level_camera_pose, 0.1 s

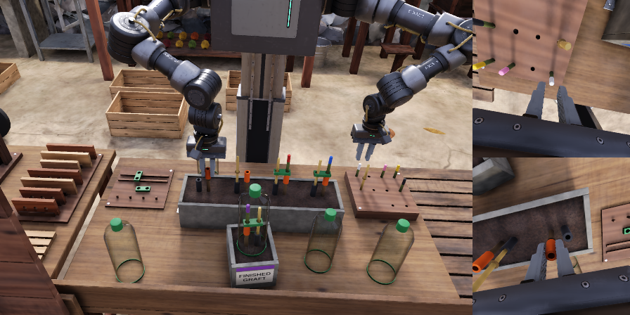R -75 729 822, 0 100 0, -100 0 5, 16. L 450 778 968, 0 100 0, -100 0 4, 21. Base. Camera 1689, 1 63 77, 100 -2 0
R481682456500600500400500505016 L613695492500600500400500504021 B500500500

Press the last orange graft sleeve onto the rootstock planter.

R481685456500600500400500505000 L612698492
